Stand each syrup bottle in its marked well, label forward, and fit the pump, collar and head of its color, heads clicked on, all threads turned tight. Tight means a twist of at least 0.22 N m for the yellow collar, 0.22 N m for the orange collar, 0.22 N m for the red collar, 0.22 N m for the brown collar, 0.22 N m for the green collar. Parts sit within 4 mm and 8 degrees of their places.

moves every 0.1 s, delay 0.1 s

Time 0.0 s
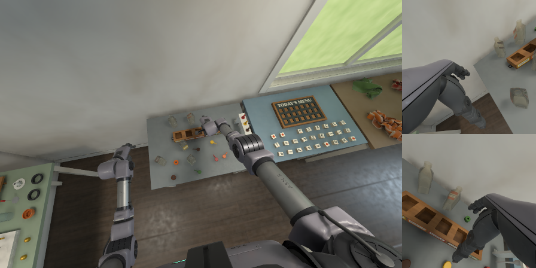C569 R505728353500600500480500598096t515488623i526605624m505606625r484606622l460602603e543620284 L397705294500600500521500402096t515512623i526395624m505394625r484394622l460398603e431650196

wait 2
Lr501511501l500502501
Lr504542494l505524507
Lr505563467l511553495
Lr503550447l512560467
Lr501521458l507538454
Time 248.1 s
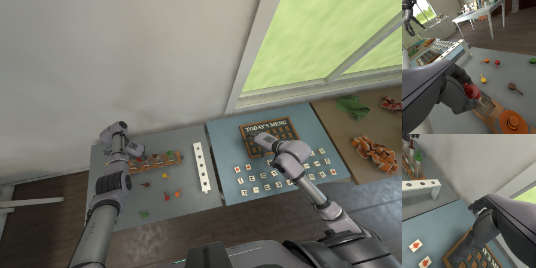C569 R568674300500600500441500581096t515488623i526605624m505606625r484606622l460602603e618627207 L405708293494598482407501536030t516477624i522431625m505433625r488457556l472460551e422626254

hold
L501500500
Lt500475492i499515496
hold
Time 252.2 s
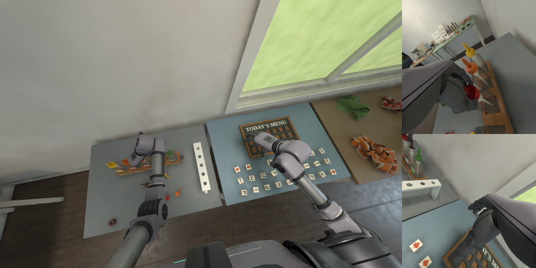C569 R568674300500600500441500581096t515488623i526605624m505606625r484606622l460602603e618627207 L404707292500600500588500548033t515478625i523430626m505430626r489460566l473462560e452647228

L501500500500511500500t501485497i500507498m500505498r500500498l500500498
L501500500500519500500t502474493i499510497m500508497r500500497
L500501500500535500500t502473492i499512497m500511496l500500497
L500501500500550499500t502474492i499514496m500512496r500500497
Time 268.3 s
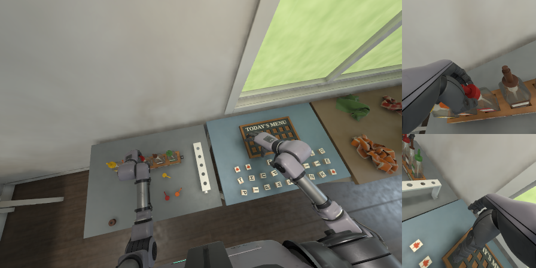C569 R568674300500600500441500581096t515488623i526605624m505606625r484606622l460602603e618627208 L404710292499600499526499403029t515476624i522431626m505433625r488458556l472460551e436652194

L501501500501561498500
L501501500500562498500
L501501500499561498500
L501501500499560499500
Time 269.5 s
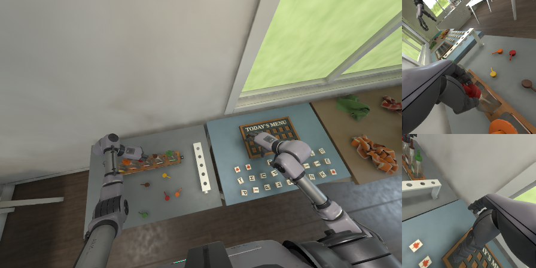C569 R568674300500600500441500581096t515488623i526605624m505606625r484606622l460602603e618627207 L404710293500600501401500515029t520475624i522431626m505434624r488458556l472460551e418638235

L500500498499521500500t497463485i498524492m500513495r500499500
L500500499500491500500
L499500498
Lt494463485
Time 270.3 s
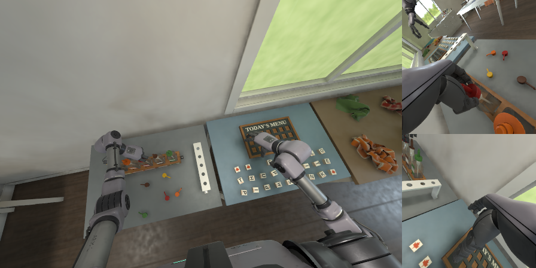C569 R568674300500600500441500581096t515488623i526605624m505606625r484606622l460602603e618627207 L404710293500600501402500520029t518475624i522430626m505433625r488457556l472460551e418638235

Lt501500500i500501500m500501500
L500500500500500500500t500501500i500499500m500499500
L500499499500498500500
L500497499500493500500t499500500i500499500m500499500
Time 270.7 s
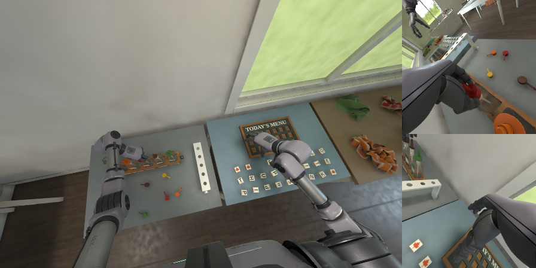C569 R568674300500600500441500581096t515488623i526605624m505606625r484606622l460602603e618627207 L404710293501600501402500519033t519478624i523429626m505432625r488457556l472460551e418638235

L500493500500486501500m500499500
L500484501500478501500t500504499i500496499m500495499
L499474500500473500500t498507499i501493499m500491499r500502504l500501504
L499463499500471499500t498509500i501491500m500489500r500503506
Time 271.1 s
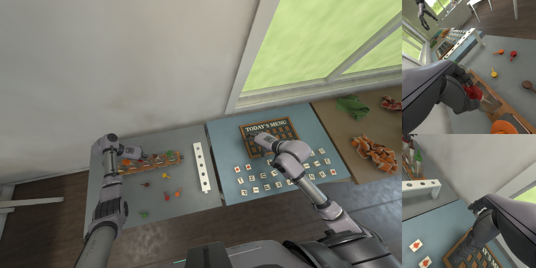C569 R568674300500600500441500581096t515488623i526605624m505606625r484606622l460602603e618627207 L404705293499600501400499496038t518480624i523426625m505429625r488457556l472460551e415641224

L499456499500470499500t498509500i501490500m500489500r500503507l500501504
L500459498500473499500t499505500i501495500m500494500r500501506l500501504
L497469493500477499500m500497500l500501504
L488481478501473500500t499501500l500501504
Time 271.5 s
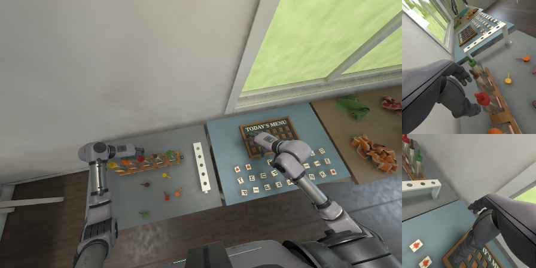C569 R568674300500600500441500581096t515488623i526605624m505606625r484606622l460602603e618627208 L404689292499600500409499458058t516489624i524416625m505417625r489460564l473462557e407641208

L480491462500466500500
L476506452500462499500r500500501
L476518453500461499500
L476526454501462500500
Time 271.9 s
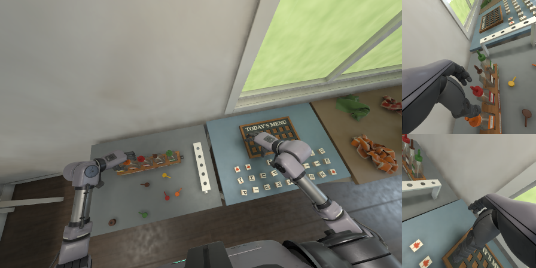C569 R568674300500600500441500581096t515488623i526605624m505606625r484606622l460602603e618627208 L396687277499600500439499420059t515490624i524416625m505417625r489460566l473462560e394630177

L476529454501461500500
L475531452500460500500
L475531453500461500500
L476530455500462501500
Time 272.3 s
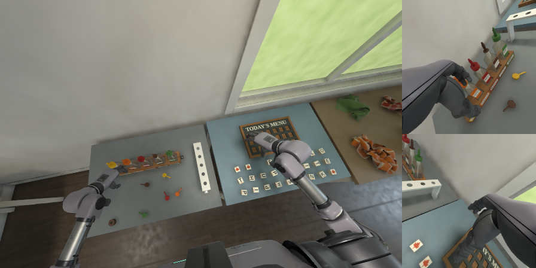C569 R568674300500600500441500581096t515488623i526605624m505606625r484606622l460602603e618627208 L386699258501600499490499400059t515490624i524416625m505417625r489460566l473462560e396622158

L475530454500462501500
L476530454500462501500
L477529455500463501500
L476531453499461501500
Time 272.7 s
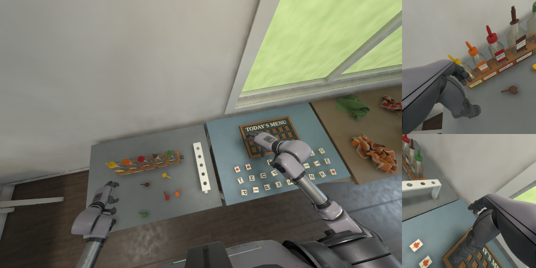C569 R568674300500600500441500581096t515488623i526605624m505606625r484606622l460602603e618627208 L376710240501600500542500409059t515490624i524416625m505417625r489460566l473462560e405623148

L475531453499460501500
L475531453500460501500
L475531453500460501500
L476532453499460501500
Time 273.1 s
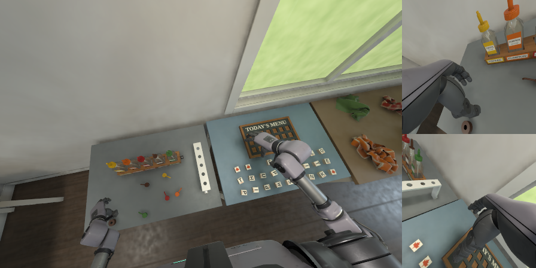C569 R568674300500600500441500581096t515488623i526605624m505606625r484606622l460602603e618627207 L366722221501600501583499445059t515490624i524416625m505417625r489460566l473462560e412627147

L477532456499461501500
L478537458499460501500
L480538463499462501500
L487532476499471500500
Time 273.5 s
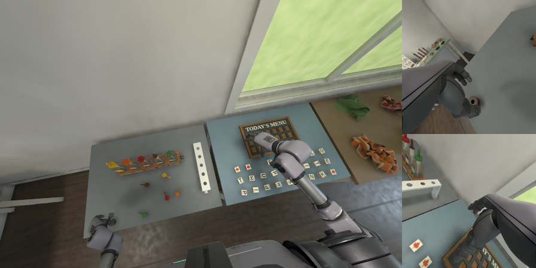C569 R568674300500600500441500581096t515488623i526605624m505606625r484606622l460602603e618627207 L357736204501600501600500497059t515490624i524416625m505417625r489460566l473462560e417635155

L495522488499482500500
L498512496499491501500
hold
hold
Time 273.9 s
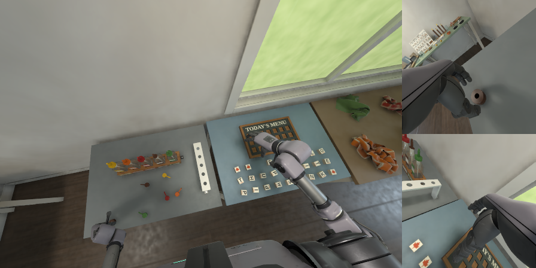C569 R568674300500600500441500581096t515488623i526605624m505606625r484606622l460602603e618627207 L354744199500600500598500520059t515490624i524416625m505417625r489460566l473462560e418639161

hold
hold
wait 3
L500505501t500495500i500504500m500503500
L500511501t500494500i500505500m500505500
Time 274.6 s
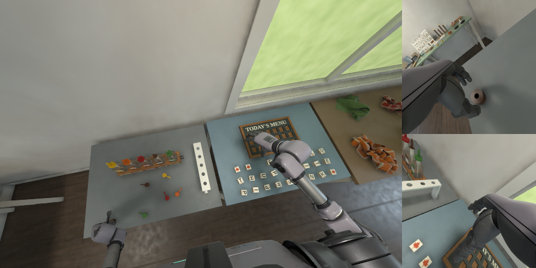C569 R568674300500600500441500581096t515488623i526605624m505606625r484606622l460602603e618627207 L354744199500600500598500520059t515490624i524417625m505417625r489460566l473462560e419639162

L500516501t500494500i500505500
L500517500t500495500i500505500m500505500
L500515500i500505500m500504500
L501511500t500497500i500505500m500504500
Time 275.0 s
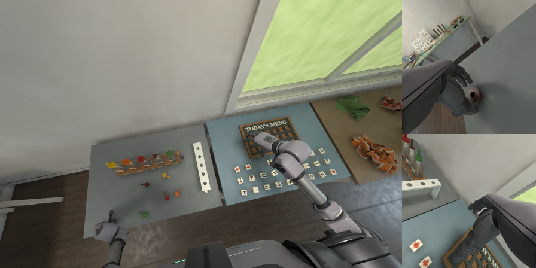C569 R568674300500600500441500581096t515488623i526605624m505606625r484606622l460602603e618627207 L354750200500600500598500520045t515483624i523423625m505423625r489460566l473462560e420643168

L500506500t500497500i500505500m500504500
Lt500497500i500505500m500504500
Lt500497500i500505500m500504500
Lt500496500i500505500m500504500
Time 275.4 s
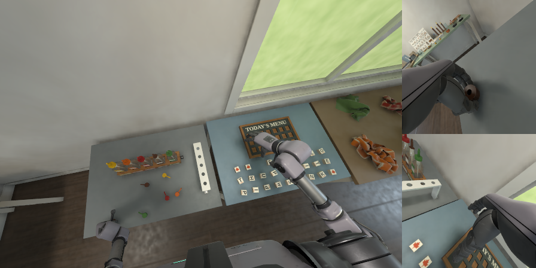C569 R568674300500600500441500581096t515488623i526605624m505606625r484606622l460602603e618627207 L354753200500600500598500520036t515480624i523429625m505428625r489460566l473462560e420643170

Li500505500m500504500
Lt500501500i500499500m500504500
Lt500497500i500502500m500501500
Lt501488498i500506499m500503499r500499498l500500498
L500496500t501482497i499509498m500505498r500500497
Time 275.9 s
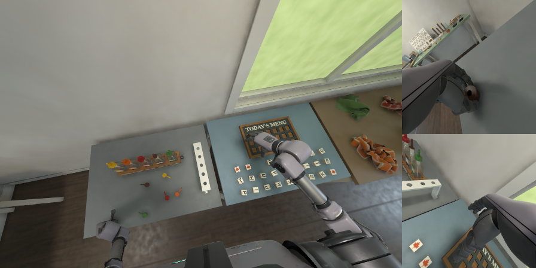C569 R568674300500600500441500581096t515488623i526605624m505606625r484606622l460602603e618627207 L354753199500600500598500520033t515480624i522432626m505431625r489460566l473462560e420643170

L500490501t501484497m500506498r500500497l500500497
L503480506t501484497i499510498m500508498r500500497
L507471513r500500497l500500498
L515468527t502483496i499510497m500508497r500500497l500500498
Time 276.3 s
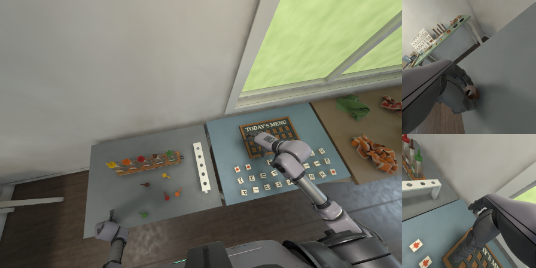C569 R568674300500600500441500581096t515488623i526605624m505606625r484606622l460602603e618627207 L355747201500600500598500520031t515477624i522432626m505432625r489460562l473462557e420640163

L520472539500500499500t502481495i499511497m500509497r500500497l500500498
L525476548t503478494i499512496m500510496r500499497l500500498
L526479550t503477494r500499497l500499498
L526480550l500499498
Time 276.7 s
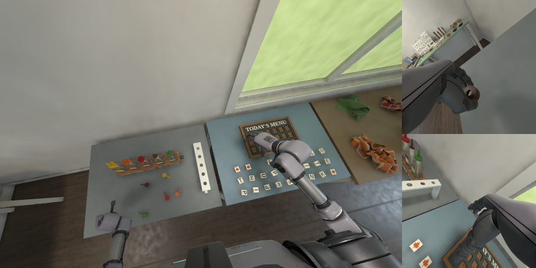C569 R568674300500600500441500581096t515488623i526605624m505606625r484606622l460602603e618627208 L364735217500600500598500520030t515477624i522433626m505432625r488459558l473462554e423642164

L526480552r500499498l500499498
L525481550
L525482548t502484496i499509498m500507498r500499499l500499499
L519487536r500499500l500499499
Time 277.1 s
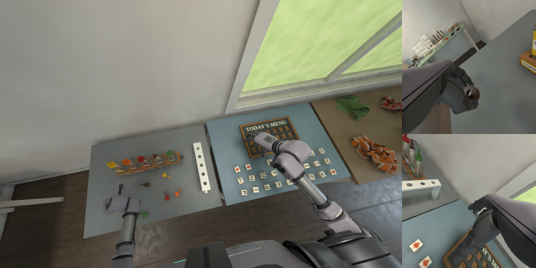C569 R568674300500600500441500581096t515488623i526605624m505606625r484606622l460602603e618627207 L374727238500600500598500520030t515477624i522433625m505432625r488458556l473461552e432648175

L512491524r500499500l500499499
L505495511
hold
hold
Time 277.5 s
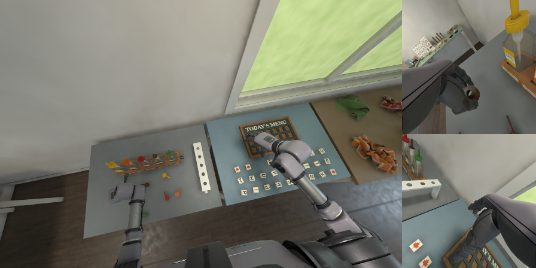C569 R568674300500600500441500581096t515488623i526605624m505606625r484606622l460602603e618627207 L379724246500600500598500520030t515477624i522433626m505432625r488457556l472460551e434650179

hold
hold
hold
L500501499
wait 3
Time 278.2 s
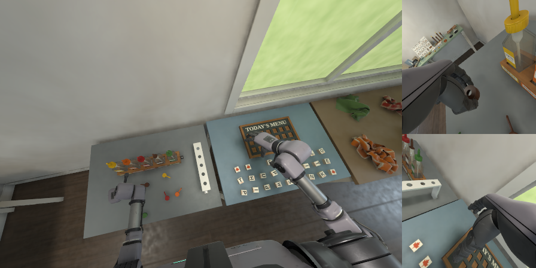C569 R568674300500600500441500581096t515488623i526605624m505606625r484606622l460602603e618627207 L379724246500600500598500520030t515477624i522433626m505432625r488457556l472460551e434650179

B500499500
B500490500
B500475500
B500460501
B500452501
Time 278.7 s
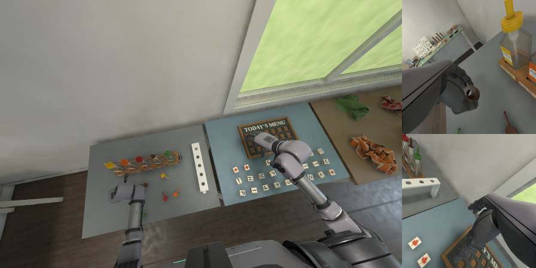C568 R576677301500600500440500580096t515488623i526605624m505606625r484606622l460602603e626630209 L387727245500600500598500521030t515477624i522433626m505432625r488457556l472460551e443652179

B500455501
B500467501
B500485501
hold
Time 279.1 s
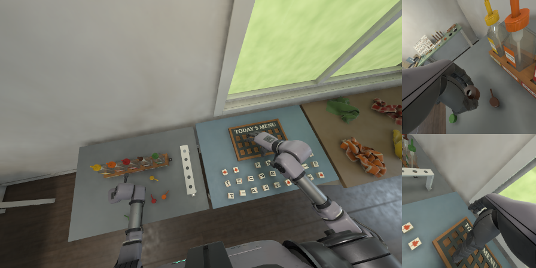C568 R573674302500600500440500580096t515488623i526605624m505606625r484606622l460602603e622627210 L384725246501600500598499521030t515477624i522433626m505432625r488457556l472460551e439650180

hold
hold
hold
hold
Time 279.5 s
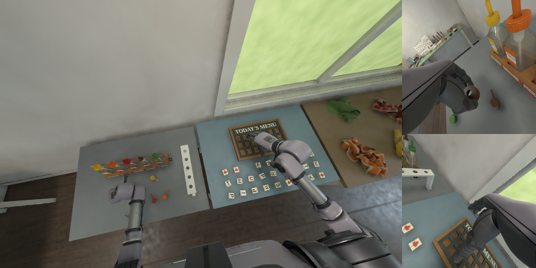C568 R571674302500600500440500580096t515488623i526605624m505606625r484606622l460602603e621627209 L382724246500600500598500520030t515477624i522433626m505432625r488457556l472460551e438650180

hold
L504494507500498500500
L509486516500495500500
L516474532500490500500
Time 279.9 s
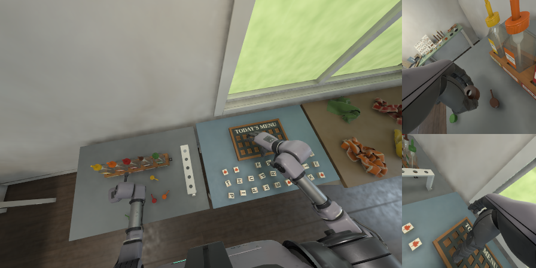C568 R571674302500600500440500580096t515488623i526605624m505606625r484606622l460602603e621627209 L384722249500600500597500523030t515477624i522433626m505432625r488457556l472460551e439650182

L522464543500486500500
L526458550500485500500t502483496m500508497
L527458550500484500500t502481495i499511497m500509496
L527458550499484500500t502479494m500510496
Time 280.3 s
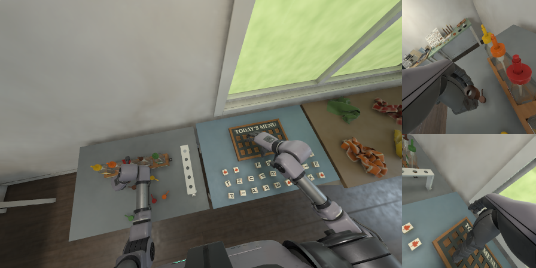C568 R571674302500600500440500580096t515488623i526605624m505606625r484606622l460602603e621627209 L393706267500600501590500543030t515477624i522433626m505432625r488457556l472460551e447653202

L526460550499484500500t502478494i499512496
L527464551500485500500
L526470550500486500500
L519486536500489500500t502480495i499511497m500509497
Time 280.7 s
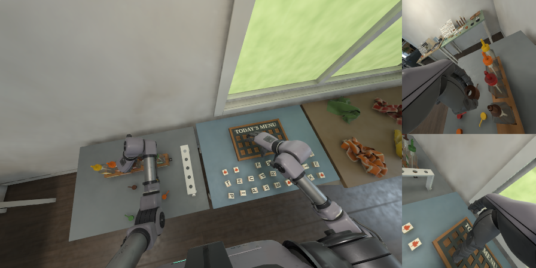C568 R571674302500600500440500580096t515488623i526605624m505606625r484606622l460602603e621627209 L404691288500600500579500562030t515477624i522433625m505432625r488457556l472460551e454647228

L510502519500493500500t502478494i499512497m500510496
L503508505
Lt502481495i499510497m500509497
Lt501485497i499509498m500507498
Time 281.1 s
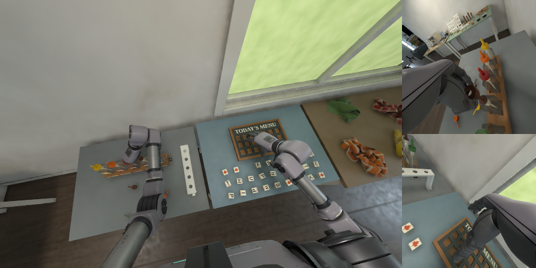C568 R571674302500600500440500580096t515488623i526605624m505606625r484606622l460602603e621627209 L407692293500600500575500566030t515477624i522433625m505432625r488457556l472460551e454645234

hold
L500502499
L500507500
L499514500
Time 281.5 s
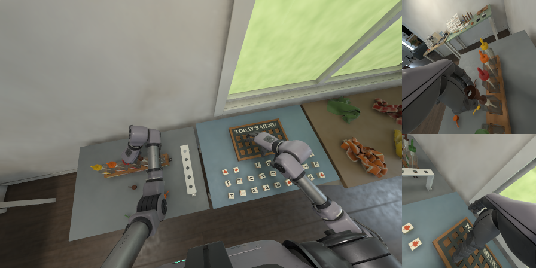C568 R571674302500600500440500580096t515488623i526605624m505606625r484606622l460602603e621627209 L407693293500600500575500566031t515478624i522433626m505432625r488457556l472460551e454645233

L499516500
L499514499
L500511500
L500510500
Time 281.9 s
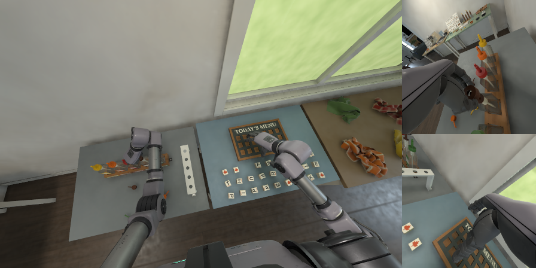C568 R571674302500600500440500580096t515488623i526605624m505606625r484606622l460602603e621627209 L407699293500600500575500566031t515478624i522433626m505432625r488457556l472460551e454645233

L500509500
L500507500
L500504500
hold
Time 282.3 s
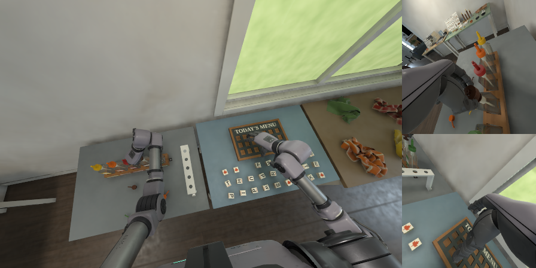C568 R571674302500600500440500580096t515488623i526605624m505606625r484606622l460602603e621627209 L407702293500600500575500566031t515478624i522433626m505432625r488457556l472460551e453645234

hold
L500502500499491499500t502482496
L500504500498479499500t502481495i499510497m500508497
L499508501499463499500t502480495i499511497m500509497
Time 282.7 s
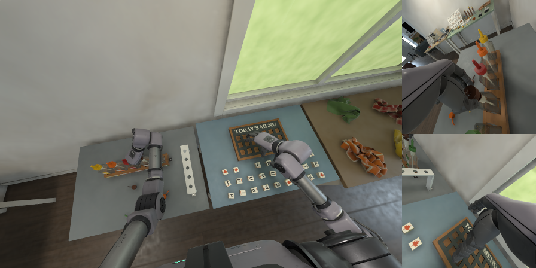C568 R571674302500600500440500580096t515488623i526605624m505606625r484606622l460602603e621627209 L407703293501600499565500576030t515477624i522433626m505432625r488457556l472460551e451643237

L500512500500452500500t503477494i499512497m500510496
L500511499500453500500t503475492i499513496m500512495
L500507500499462500500t503474492i499514496
L500504500499484499500
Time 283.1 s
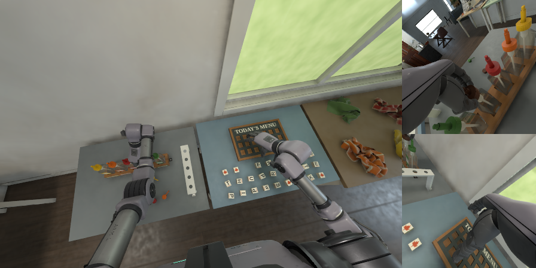C568 R571674302500600500440500580096t515488623i526605624m505606625r484606622l460602603e621627209 L407707293501600499510501599030t515477624i522433626m505432625r488457556l472460551e442635249

L500502500500505499500
L501501500501528499500t502478494i499513497m500510497
L501501500501543500500t502475493i499514496m500511496
L501501501500553500500t502474492m500512496
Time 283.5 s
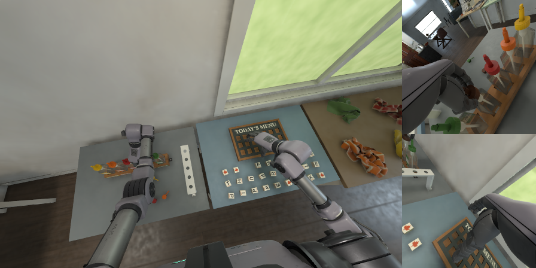C568 R571674302500600500440500580096t515488623i526605624m505606625r484606622l460602603e621627209 L407707293501600499539500592030t515477624i522433626m505432625r488457556l472460551e446639245

L501502501500559500500
L501502501500562500500
L502501500501563501500
L501501500501562501500
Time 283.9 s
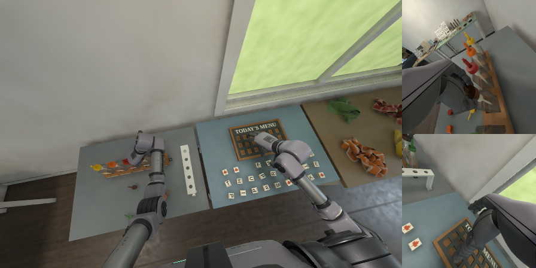C568 R571674302500600500440500580096t515488623i526605624m505606625r484606622l460602603e621627209 L407707294501600498595500533030t515477624i522433626m505432625r488457556l472460551e456648226

L502502500501563500500
L502501500500564500500
L502501500501563500500
L501502499501562500500
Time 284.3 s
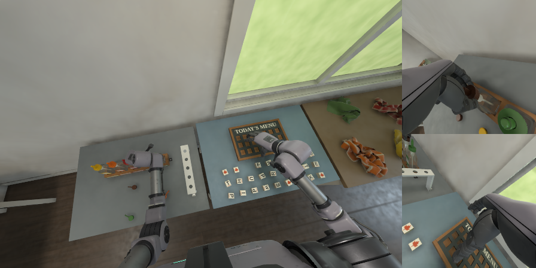C568 R571674302500600500440500580096t515488623i526605624m505606625r484606622l460602603e621627210 L407708294499600498586500448030t515477624i522433626m505432625r488457556l472460551e456652205

L501501499501563500500
L501501499501563500500
L501501499501564499500
L501502498500563499500
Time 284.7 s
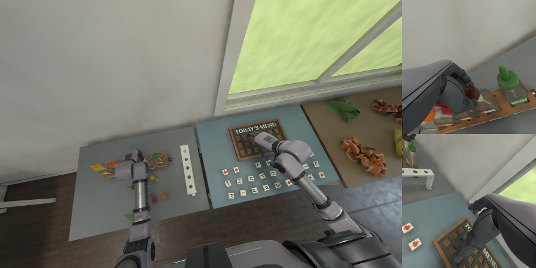C568 R571675302500600500440500580096t515488623i526605624m505606625r484606622l460602603e621627210 L407708294498600500515500401030t515477624i522433626m505432625r488457556l472460551e440652195

L501501499500564499500
L501501498500563499500
L500501498500563499500
L500502499500564499500
